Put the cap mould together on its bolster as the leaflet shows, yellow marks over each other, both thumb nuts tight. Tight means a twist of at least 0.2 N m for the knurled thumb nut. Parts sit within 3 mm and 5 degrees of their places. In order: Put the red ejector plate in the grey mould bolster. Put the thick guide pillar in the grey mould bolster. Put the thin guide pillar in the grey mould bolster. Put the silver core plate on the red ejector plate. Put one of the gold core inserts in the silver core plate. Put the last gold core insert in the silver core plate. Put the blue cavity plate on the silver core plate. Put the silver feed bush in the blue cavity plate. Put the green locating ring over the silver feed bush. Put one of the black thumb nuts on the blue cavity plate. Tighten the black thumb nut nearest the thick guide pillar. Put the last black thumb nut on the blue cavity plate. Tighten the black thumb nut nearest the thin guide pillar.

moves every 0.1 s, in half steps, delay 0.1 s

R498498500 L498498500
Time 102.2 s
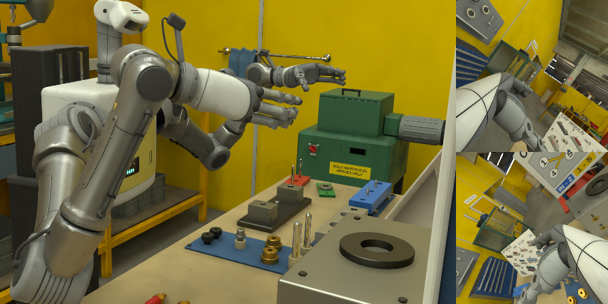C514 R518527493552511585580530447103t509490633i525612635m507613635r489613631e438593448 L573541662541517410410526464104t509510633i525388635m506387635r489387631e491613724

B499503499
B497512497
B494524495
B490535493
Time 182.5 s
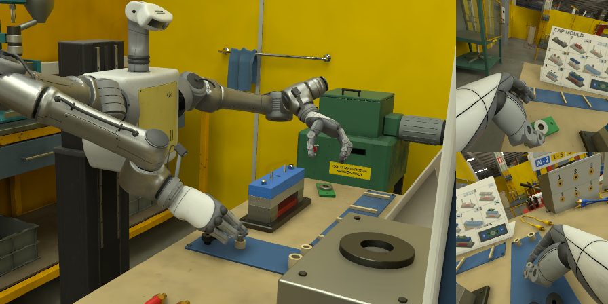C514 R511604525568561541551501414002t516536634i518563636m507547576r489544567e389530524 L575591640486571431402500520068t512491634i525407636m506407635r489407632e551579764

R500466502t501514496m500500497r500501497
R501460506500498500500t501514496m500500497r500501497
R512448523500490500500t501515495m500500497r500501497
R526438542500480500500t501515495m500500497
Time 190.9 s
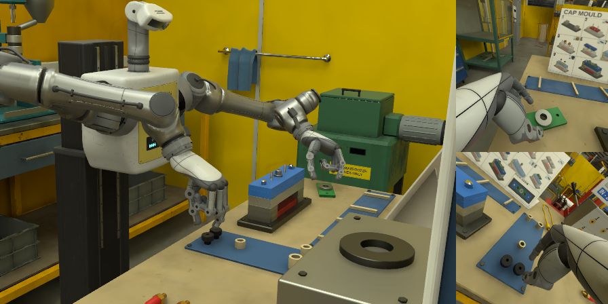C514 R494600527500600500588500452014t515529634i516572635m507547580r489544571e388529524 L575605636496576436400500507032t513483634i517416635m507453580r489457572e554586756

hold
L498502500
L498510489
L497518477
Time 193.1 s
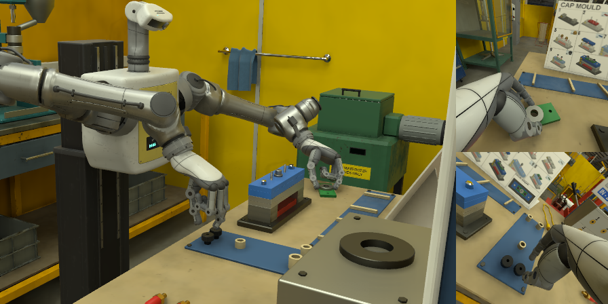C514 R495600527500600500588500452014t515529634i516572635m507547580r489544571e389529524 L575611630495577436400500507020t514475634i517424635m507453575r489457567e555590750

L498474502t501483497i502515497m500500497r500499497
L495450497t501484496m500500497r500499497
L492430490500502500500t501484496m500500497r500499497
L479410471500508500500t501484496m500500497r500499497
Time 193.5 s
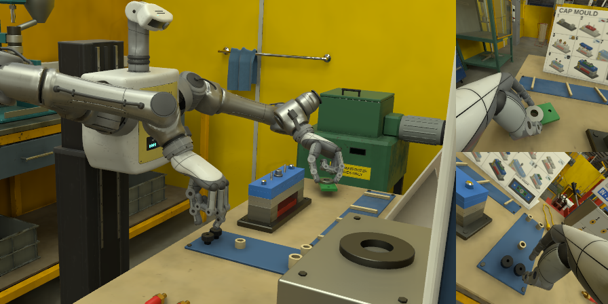C514 R495600527500600500588500452014t515529634i516572635m507547580r489544571e389529524 L574604630495577436400500508019t514474634i516424635m507453571r489456563e556587749

L465402450500514500500t501484496i502516496m500499498
L449408428500518500500t501484496m500499498r500499499
L440420414500520500500t501484496m500499499r500498499e527468397
L432436406500524500500t500484496m500499499
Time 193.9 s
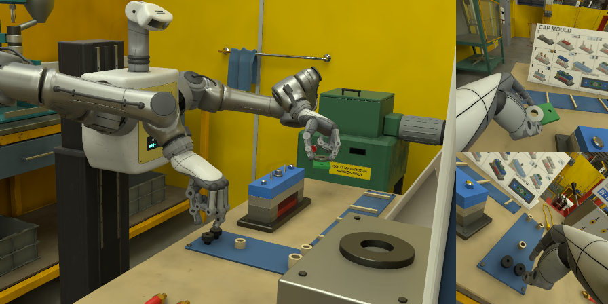C514 R495600527500600500588500452014t515529634i516572635m507547580r489544571e389529524 L566585617489577437402500518020t514474634i516424635m507452568r489455561e562577737

L424450403498526500500t500484496
L418464403498526500500t500484496
L415474405498526500500t500484496
L422490414498524500500t500484496e492500409
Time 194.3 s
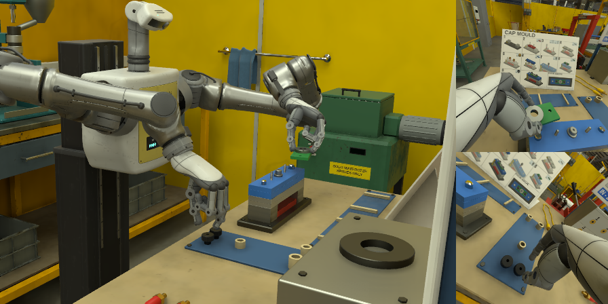C514 R495600527500600500588500452014t515529634i516572635m507547580r489544571e389529524 L550576596477577440407500536020t514474634i516424635m507451568r489453560e566571714

L431504429498522500500t500484496e486512420
L450516453498516500500t500484496
L471524474498510502500t500484496
R499496504 L486516491498504502500t500484496
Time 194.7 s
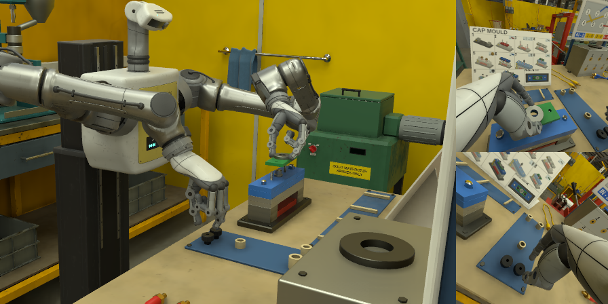C514 R494600527500600500588500452014t515529634i516572635m507547580r489544571e389529524 L537578582469577444412500548020t514474634i516424635m507451568r489453560e564572697

Lt500484496
L500498502t500484496
Lt500484496
Lt500484496
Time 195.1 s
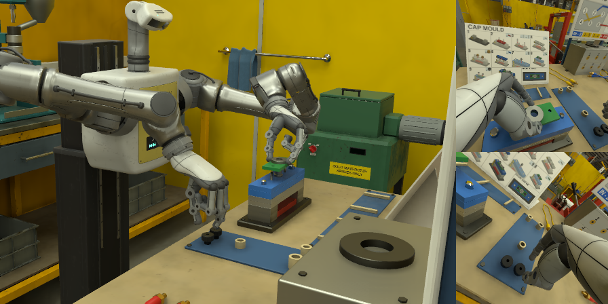C514 R494600527500600500588500452014t515529634i516572635m507547580r489544571e389529524 L536579581468577444413500549020t514474634i516424635m507451568r489453560e563574696

L499500504498504500500t500484496
L501502504498510502500t500484496
L501504504t500484496
L499508504t500484496
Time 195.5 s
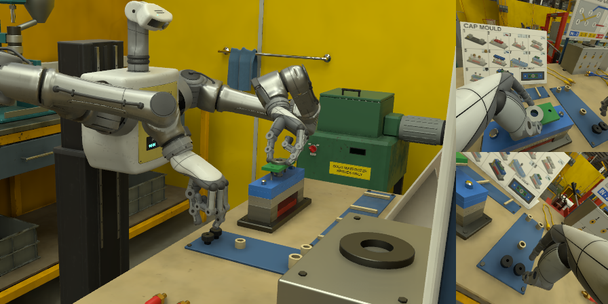C514 R494600527500600500588500452014t515529634i516572635m507547580r489544571e389529524 L536580581466576444415500552020t514474634i516424635m507451568r489453560e563575697

L498510502t499484496
L500510502t499484496
L499510504t499484496
L499510504t499484496
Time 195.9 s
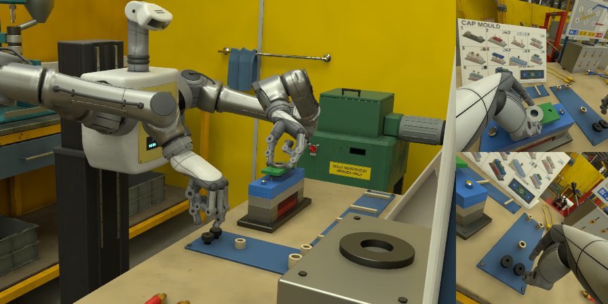C514 R494600527500600500588500452014t515529634i516572635m507547580r489544571e389529524 L536582581465576445415500553020t514474634i516424635m507451568r489453560e563577698

L499508504t499484496
L500508502t499484496
L500508502t499484496
L500510502t499484496
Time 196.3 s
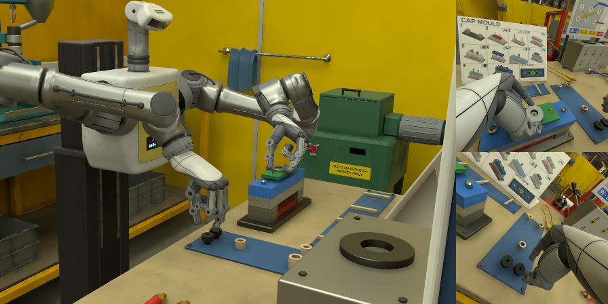C514 R494600527500600500588500452014t515529634i516572635m507547580r489544571e389529524 L536585581465576445415500553020t514474634i516424635m507451568r489453560e563578699

L499506504t499484496
Lt499484496
Lt499484496
Lt499484496
Lt499484496
Rt500498500i500503501m500500502 Lt499484496
Rt498488502i500514502m499502516 Lt499484496
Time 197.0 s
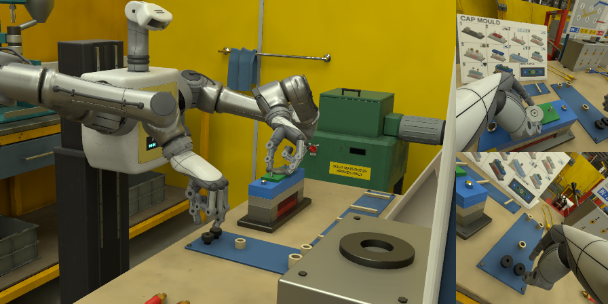C514 R494600527500600500588500452014t515529634i516572636m507547580r489544571e389529524 L536586581465576445415500553020t515474634i516424635m507451568r489453560e563579699

Rt496474501i502525502m498520541 Lt499484496
Rt495469499i506531499m498549550 Lt499484496
Rt496472497i508526497m500560537 Lt499484496
Ri507516497m502542514 Lt499484496
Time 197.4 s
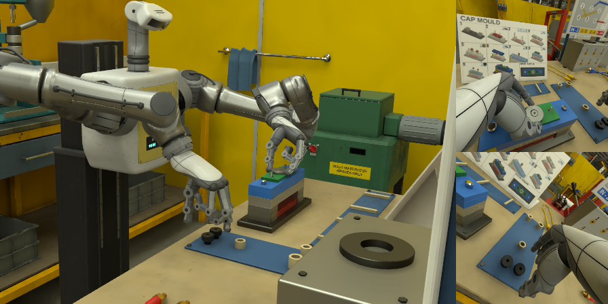C514 R494600527500600500588500452071t511502635i520601637m505578629r489544571e389529524 L536586581465576445415500553020t515474634i516424635m507451568r489453560e563579699

Rm502523501 Lt499484496
Lt498484496
Rm500505500 Lt498484496
Rt500502501i500498501m500498501 Lt499486497i502514497
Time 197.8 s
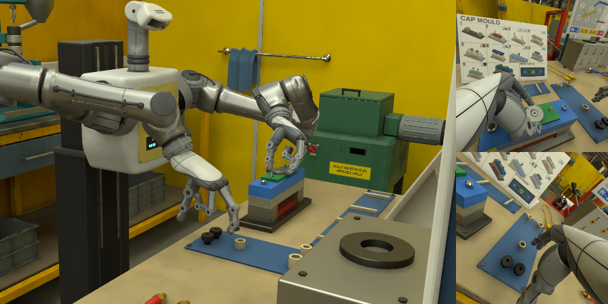C514 R494600527500600500588500452103t509490633i525612635m507612635r489544571e389529524 L536586581465576445415500553020t515474634i516424635m507451568r489453560e563579699

Rt501506501i500494501m500494501 L500500502t499494499i501507499
Rt501509501i500490501m500491500 L500502502t500501500i499500500
Rt502510500i500489500m500490499 Li500499500
Rt501507500i500490499m500489499 L500500502i500499500
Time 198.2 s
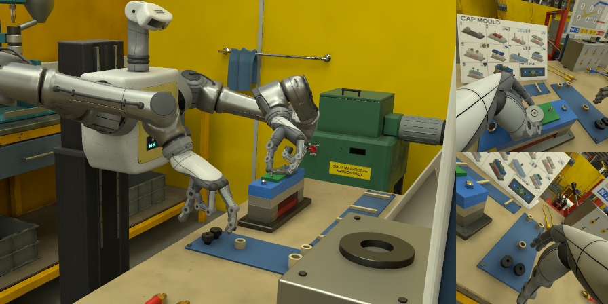C514 R494600527500600500588500452095t509495634i525606636m507606636r489544571e389529524 L536586581465576445415500553021t514475634i516424635m507451568r489453560e563579699

Ri500491500m500489500 L500492502t500501500i500499500
Rt500502499i500490500m500489501 L499482504t500501500i500498500
Rt501505499i500490500m500489500 L505470513498500500500t499506500i500495500m500501502r500501502
Rt501509500i500489500m500489500 L514460530495498503500m500501506r500502505
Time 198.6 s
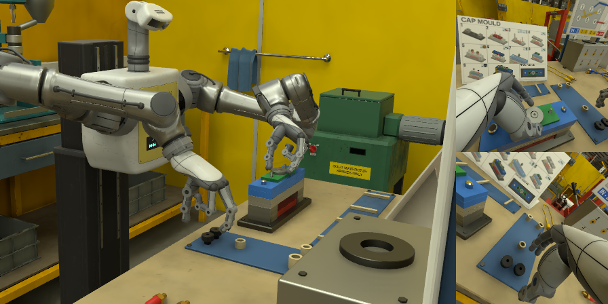C514 R495600527500600500588500452072t511503634i525591636m507591636r489544571e389529524 L536584582465576445415500553025t514477634i516421635m507451568r489453560e563578699

Rt502510500i500489500m500489500 L529456555491496506500t499504500m500502508r500501506
Rt502510500i500490500m500494500 L543456580486492507500t500501500m500501508r500501506e507512585
Rt502511500i500495500m500495500 L550460596484492509500m500500506r500501505e501522604
Rt502511500i500497500m500496500 L552466603484492509500m500500504r500502505e495524615
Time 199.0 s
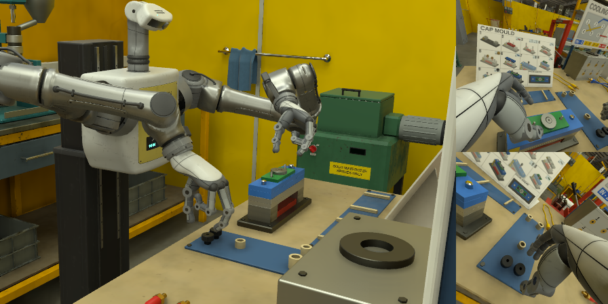C514 R495600527500600500588500452048t513515634i525578636m506580635r489544571e389529524 L543575594465570437413500549030t513482634i516417635m507453577r489455567e565577710

Rt500501500m500499500 L549474598484492509500
Rt500503499i500495499m500496499r500500499 L543480589486492509500
Rt500501500i500499500m500499500r500499500 L533490570489494506500
Rt501504500 L522500552491496504500
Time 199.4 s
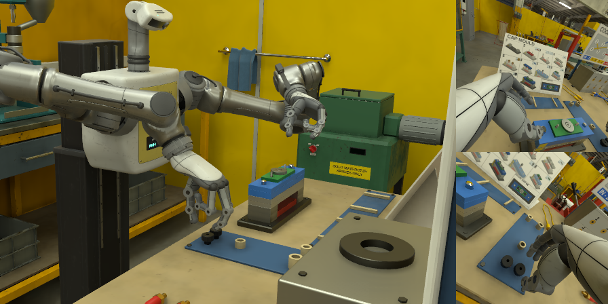C514 R494600527500600500588500452038t514521634i525575635m506576635r489544571e389529524 L553569613465560428410500544030t513482634i516417635m507453580r489457571e562581734

Rt500500501r500500501 L510502529
Rt500505499i500498499m500498499r500500499 L503502513
Rt500501500i501500500m501500500r500501500
Rt500502500m500501500
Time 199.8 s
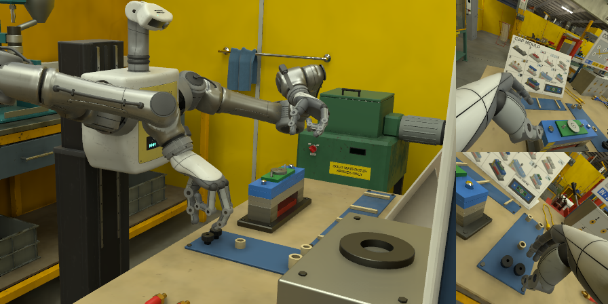C514 R494600527500600500588500452034t514524634i525574635m506575635r489543571e389529524 L555570618465558426410500543030t513482634i516417635m507453580r489457571e560583742

Rr500500501
R499508506i500501500
R498524512
R498532512
R500528508
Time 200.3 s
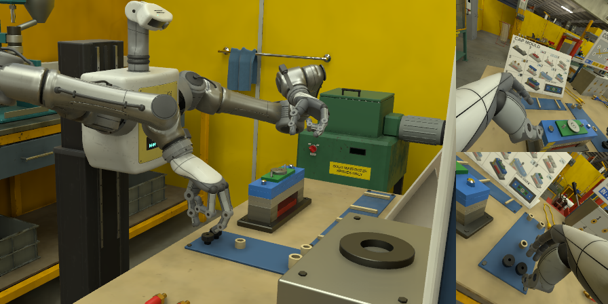C514 R494603528500600500588500452035t514525634i526576635m507576635r489543572e390529523 L555570618465558426410500543030t513482634i516417635m507453580r489457571e560583742

R501518506
hold
hold
hold
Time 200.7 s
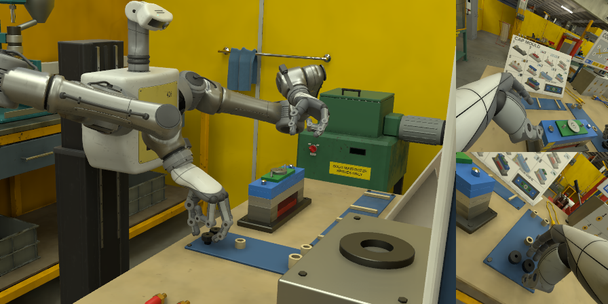C514 R495607529500600500588500452035t514525634i526576635m507576635r489543572e391530523 L555570618465558426410500543030t513482634i516417635m507453580r489457571e560583742

R500498502t500502500i500498500m500498500
R500500502t501506500i500494500m500494500
Rt501509500i500491500m500491500
R500500502t502511500i500489500m500489500
Rt500503499i499498499m500499499r500500499
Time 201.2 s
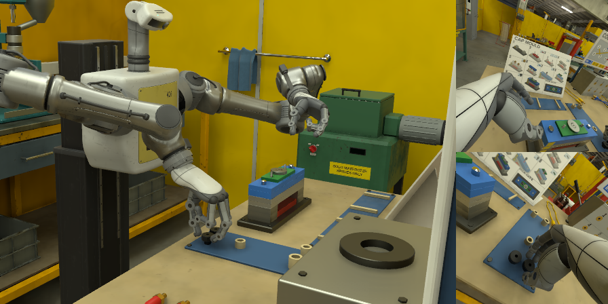C514 R495607529500600500588500452024t515530634i526571635m506571635r489543572e391530523 L555570618465558426410500543030t513482634i516417635m507453580r489457571e560583742

Rt500507498i499498499m500498499r500500497
Rt501513496i498496498m500496497
Rt501513496i499494498r500500497
Rt501513497i499492498m500493498r500500497
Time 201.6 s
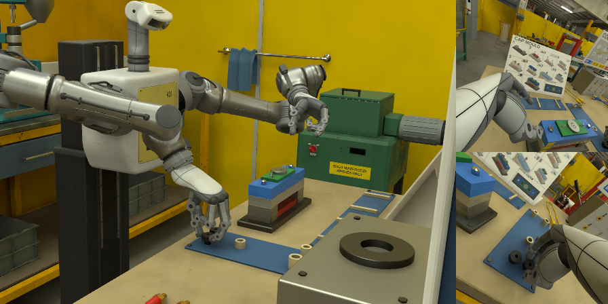C514 R495608529500600500588500452019t516533634i526569635m507569635r489543569e391530523 L555570618465558426410500543030t513482634i516417635m507453580r489457571e560583742

Rt501512497r500500497
R497486504t500512497r500500497
R501474504t500512496r500500497
R510458512500498498500t500512496r500501497
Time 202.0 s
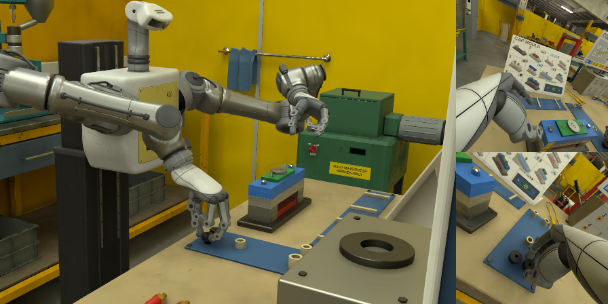C514 R495607529500600500588500452018t516533634i526568635m507568635r489543566e391530523 L555570618465558426410500543030t513482634i516417635m507453580r489457571e560583742

R523446525500494498500t500512496r500501497
R544436546500488500500t500512496
R563430562500484500500t500512497r500501498
R574432575500480500500t500512497e588490479
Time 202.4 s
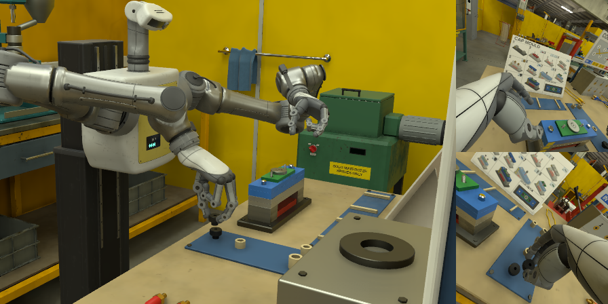C514 R500596534501600500590499456018t516533634i526568635m507568635r489544562e394529522 L555570618465558426410500543030t513482634i516417635m507453580r489457571e560583742

R575436583500478500500t500512497r500501499e599486484
R574440589500478500500t500513496i499494498r500502499e604484489
R573446593500478500500t500513496e609484494
R570450594500476500500t500513496
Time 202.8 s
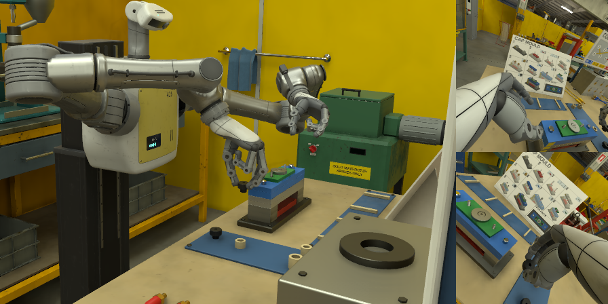C514 R515583551500600500595500470018t516533634i526568635m507568635r489546561e413526519 L556570618465558426410500543030t513482634i516417635m507453580r489457571e560583742

R570454598500476500500t500512496
R566462604500476498500t500512496
R562472605500476498500t500512497
R554488597500476498500t500512497e597490524
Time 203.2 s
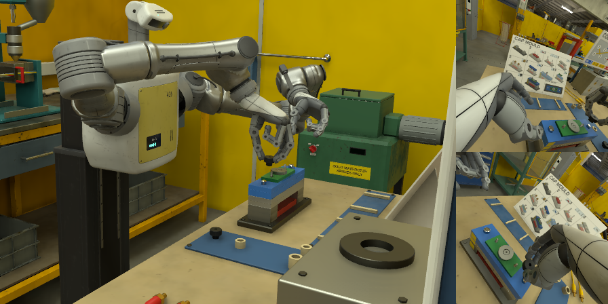C514 R530574571500600500599500486018t516533633i526568635m507568635r489547560e437523520 L555570618465558426410500543030t513482634i516417635m507453580r489457571e560583742

R544504585500480498500t500512497e583494525
R527522557500488498500t500512496
R512530529500494498500t500512496
R502522511t500512496m500494497
